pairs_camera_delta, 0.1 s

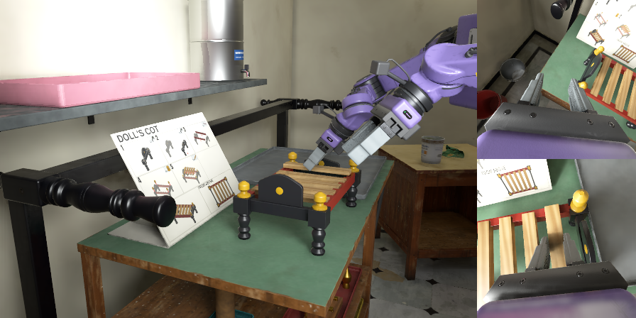R 214 12 1205, -52 71 47, 46 -23 86, 29. L 215 -14 766, -69 68 24, 9 -25 97, 50. Base. Camera 1204, -1 -97 -25

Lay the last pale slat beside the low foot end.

R: position x=-1 y=+10 z=+2 rotation rx=+0.4 ry=-0.4 rz=-0.6 grip=-29 | L: position x=+0 y=+0 z=+0 | base forward=+0 left=+0 turn_left=+0.0
